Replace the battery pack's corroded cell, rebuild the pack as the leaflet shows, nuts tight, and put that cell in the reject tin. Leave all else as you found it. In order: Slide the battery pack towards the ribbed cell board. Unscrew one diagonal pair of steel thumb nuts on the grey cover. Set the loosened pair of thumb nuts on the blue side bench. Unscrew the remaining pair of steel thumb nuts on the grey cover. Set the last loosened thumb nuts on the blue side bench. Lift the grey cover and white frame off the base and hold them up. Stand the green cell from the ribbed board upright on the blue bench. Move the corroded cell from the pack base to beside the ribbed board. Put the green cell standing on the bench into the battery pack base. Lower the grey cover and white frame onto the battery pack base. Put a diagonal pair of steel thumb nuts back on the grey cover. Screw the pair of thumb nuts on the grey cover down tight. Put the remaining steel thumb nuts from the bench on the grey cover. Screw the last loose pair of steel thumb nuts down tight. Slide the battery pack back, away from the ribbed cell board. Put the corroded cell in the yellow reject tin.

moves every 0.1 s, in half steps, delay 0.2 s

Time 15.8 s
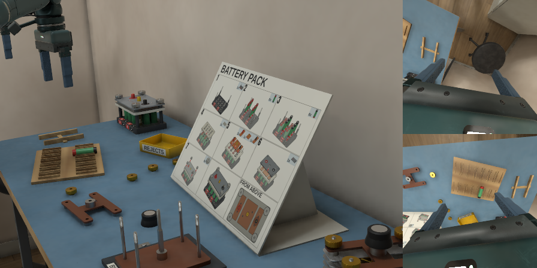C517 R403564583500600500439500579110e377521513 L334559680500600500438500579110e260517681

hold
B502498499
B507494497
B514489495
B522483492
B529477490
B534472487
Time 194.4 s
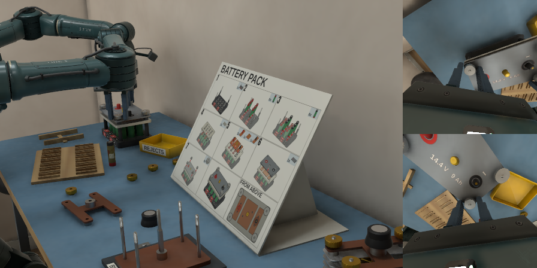C517 R432598619499600500599501510031e445550546 L433598663500600499509499400031e360534677

R500500500500376500500 L500498500500376500500
R500500500500376500500 L500500500499374502500
R500500500500378500500 L500500500499376502500
R500500500499374502500 L500500500500376500500
R500500500499374502500 L500500500502376501500
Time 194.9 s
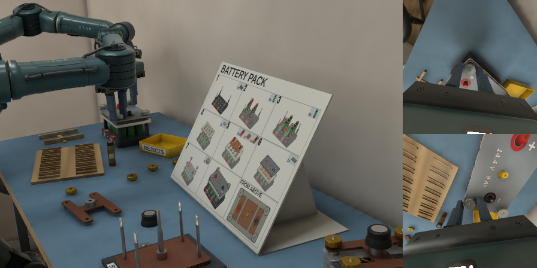C517 R432598620500600500536500593031e445549546 L433598663500600499594500465031e360531676

R500500500499376502500 L500500500501376503500e503482493
R500500500502378501500 L500500500500376500500
R500500500502376501500 L500500500500376500500
R500500500500384500500 L498500499499384502500
R500500500500426500500 L500500500500426500500
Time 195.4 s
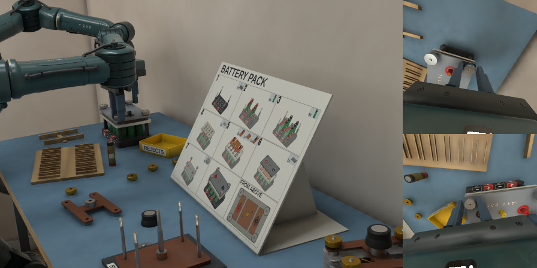C517 R432598620500600500440500580031e445548546 L433598662500600500580500561031e361528675

hold
R500500500500496500500 L500500500500496500500
hold
R500500500500500500469 L500500500500500500469
hold
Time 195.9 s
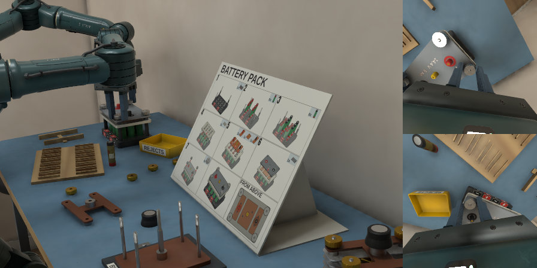C517 R432598619500600500411500546031e445548546 L433598662500600500546500589031e361527675

hold
hold
R500500500500508500500 L500500500500508500500
R500500500500550500500 L500500500500550500500
R500500500500596500500 L500500500500596500500
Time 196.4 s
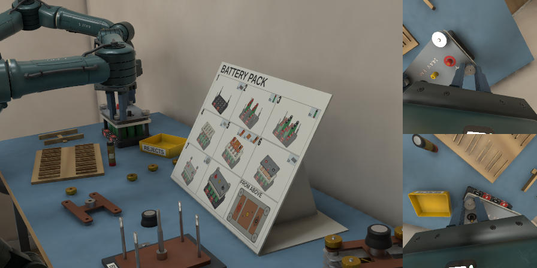C517 R432598619500600500412500548023e445548546 L433598662500600500548500588024e361527675

R500500500500620500500 L500500500500620500500
R500500500500624500500 L500500500500624500500e499508502
R500500500500624500500 L500500500500624500500
R500500500500624500500 L500500500501624498500
R500500500500626500500 L500500500501626498500
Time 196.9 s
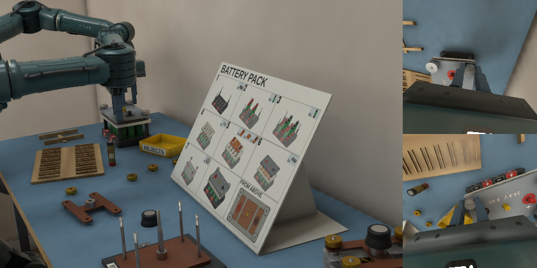C517 R432598620500600500491500600023e445549546 L433598662500600500600500509024e361530676

R500500500500624500500 L500500500501626498500
R500500500498624499500e498506504 L500500500501624498500
R500500500498624499500 L500500500501624498500e496504503
R500500500500624500500 L500500500501624498500
R500500500501624498500 L500500500500624500500
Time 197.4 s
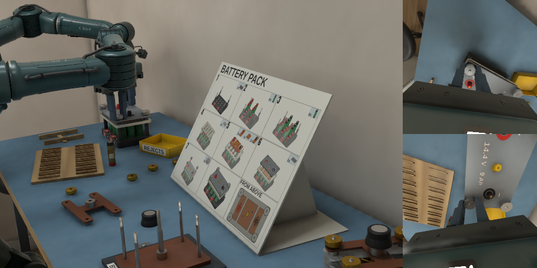C517 R432598620500600500580500560023e445549546 L433598662500600500560500420024e360533677

R500500500501624498500 L500500500500624500500
R500500500500624500500 L500500500500624500500
R500500500498624499500e499510502 L500500500501622498500e498506504
R500500500498624499500 L500500500501624498500
R500500500498624499500 L500500500501626498500
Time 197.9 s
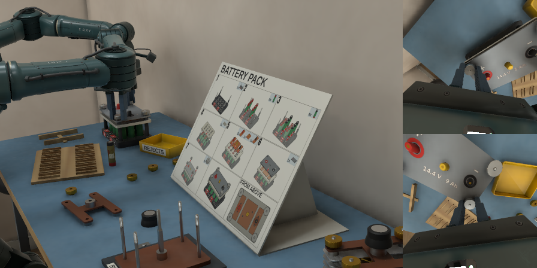C517 R432598620500600500584500445023e445551546 L433598662501600500445500416024e360535678

R500500500499624497500 L500500500501624498500
R500500500499624497500 L500500500501624498500
R500500500500626500500 L500500500501626498500e497500501
R500500500500624500500 L500500500501624498500
R500500500500624500500 L500500500501624498500
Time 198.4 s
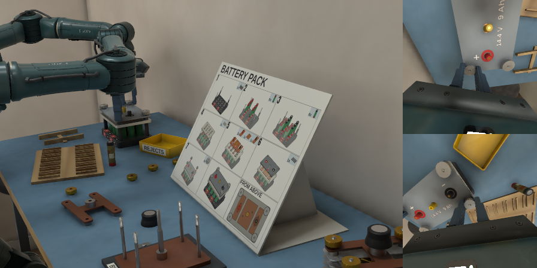C517 R432598620501600500488500401023e445552546 L433598662500600500401500512024e360537678

R500500500500610500500 L498500499500610500500
R502500501500592500500 L498500499500592500500
R501500503500568500500 L499500502500568500500
R501500503501548498500 L499500502500548500500
R506500501501530498500 L498500499499528502500
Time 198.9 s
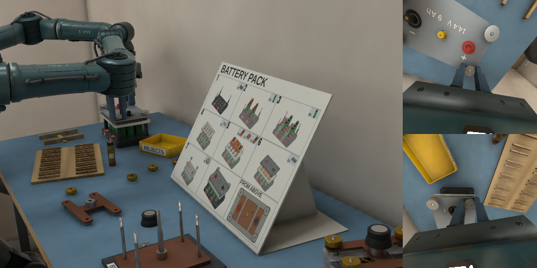C517 R431598619500600500416500445022e444553547 L433598662501600500446501584023e359539678

hold
hold
L498500499500504500500
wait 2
R508500502501504498511 L498500499500504500510
hold
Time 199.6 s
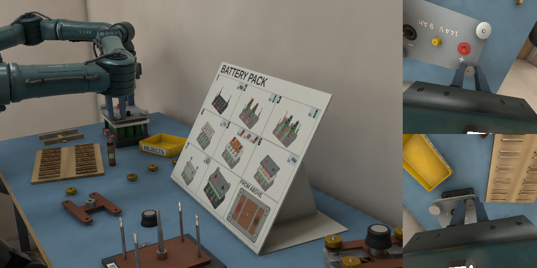C517 R431598619500600500411500455022e444554547 L433598663501600499455501589023e360539678

hold
L500500500500500500500
R500498500 L500498500
R500486500 L500482500
R499472497502498501503 L500464500500494500540
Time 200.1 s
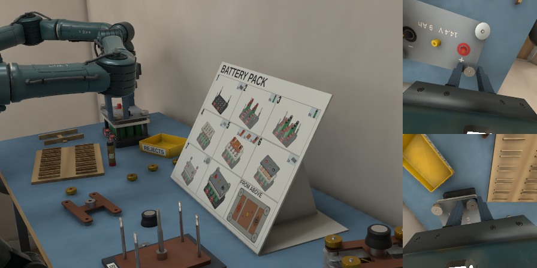C517 R432598620501600500410501456033e445553547 L433598662500600499457501590033e359539678

R501466489507480503500 L500456496500464500540
R501468478514460504500 L499460488499430502540e501470494
R503482470522442504500 L499474484499406502540
R502496463528430502500 L500490482499394502540
R503504461532426497500 L500502482499390502540
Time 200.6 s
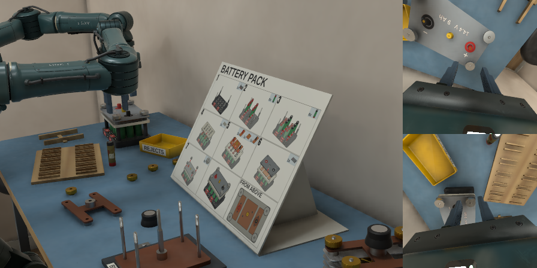C517 R432591616498600510424504435036e448552539 L433589661501600499423501564062e359533677

R503504461534424494500 L500502482501388503539
R503502461533426491500 L500500482502388501500
R501502461535428488500 L499498484500388500500
R501502461536428484500 L499500484500388500500e500484496
R503502461538430480500 L498500481500388500500e503484495
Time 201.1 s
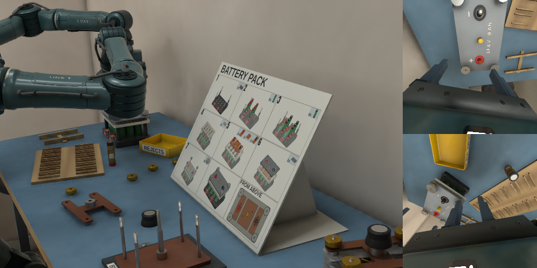C517 R433592606489593534481532407036e452560516 L433589656500600500405500469107e360532676

R503502461538432476500 L498500481500388500500e503484495
R503500460540434472500 L499500484500388500500e503486495
R503500461540436470500 L499500484499388502500e506486492
R503500460542438467500 L500500482499388502500
R503500460544440463500 L500500482500388500500
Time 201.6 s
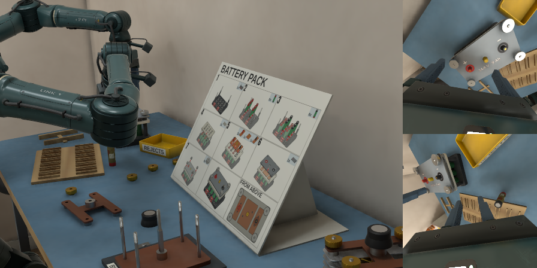C517 R433592595481581556544558431036e449567492 L432589651500600500475500403110e361528675

R503500460545444461500 L499500484500390500500
R502500459546446458500 L499500484500388500500
R502498459547450456500 L500500482500390500500
R503498460547454451500 L498500481500388500500e506478487
R503500460548456450500 L499500484499388502500e506478487
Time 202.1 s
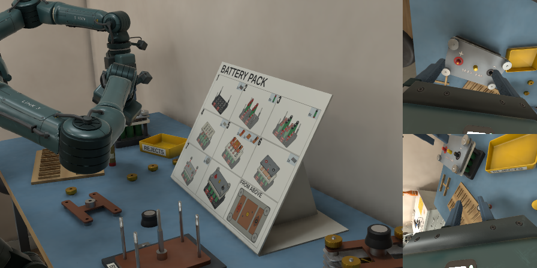C517 R434592584474562574586550488036e438570470 L432589647501600500569500427110e362524673

R503506461546462449500 L499500484499396502500e506480487
R504514462545466451500 L498500486502400501500
R502530472533476462500 L498502486502410501500
R503550484519486478500 L499506488500418500500
R501550494509494491500 L500514491500444500500
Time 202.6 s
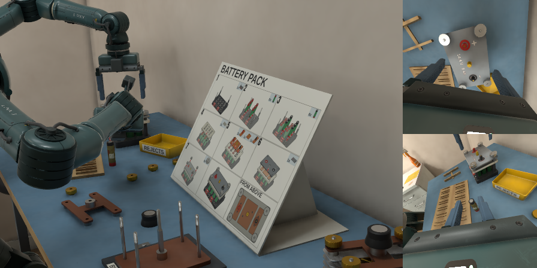C517 R435595574471542586595507529036e427570457 L432589643500600501599500512110e364519670

R500536500 L500522496500472500500
R500518500 L501520498500490500500
R500508500 L500512500
hold
hold
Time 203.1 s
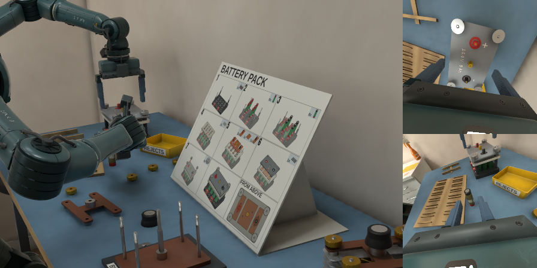C517 R435603574470540587595502532036e425573456 L432593641500600500592500538110e365519669

hold
L499510502
L499522502497498501500
L501532503
L502532501
L500530500
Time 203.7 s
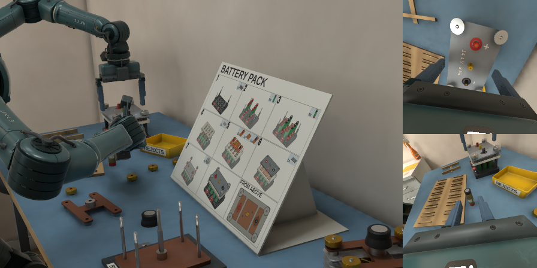C517 R435603574470540586595502532036e425573456 L432596642500600499592501539110e365521669

L500528500
L500526500
L500522500
L500512500
hold
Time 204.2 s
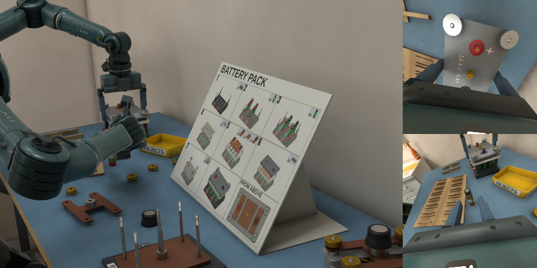C517 R435603574470540586595502532036e425573456 L432604642500600499592501539110e367525670

hold
L500500500500500500460
L500500500500500500460
L500500500500500500460
L500500500500500500460
L500500500500500500490
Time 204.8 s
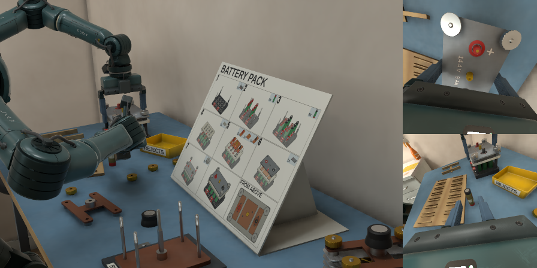C517 R435603574470540586595502532036e425573456 L432605642500600499592500539106e367525670

L500500500500500500490
L500498500500500500490
L501490503
L504482511
L509480533500498500500
L516480552501494498500
L516478560501494498500
L517480563501494498500
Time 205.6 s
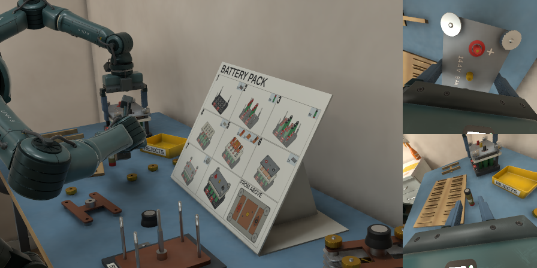C517 R435603574470540586595502532036e425573456 L433604648499600499592501540106e366526671

L516484560501494498500
L516490560500494500500
L516490560500494500500
L516490560
L515492553501496498500
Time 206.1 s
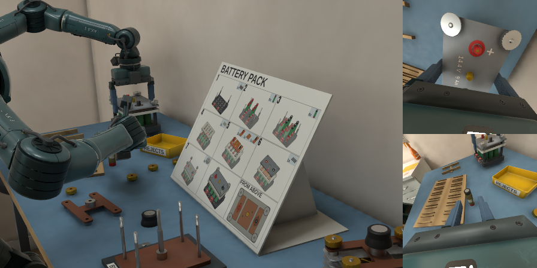C517 R435603574470540586595502532036e425573456 L437602664499600499589501545106e365529672

L512496541501496498500
L505502522
L503504508
L500500500
L498502499500500500510
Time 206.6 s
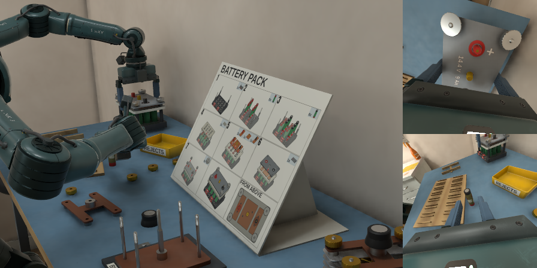C517 R435603574470540586595502532036e425573456 L440604674500600499588500547106e366532672

L498500499
hold
hold
hold
hold
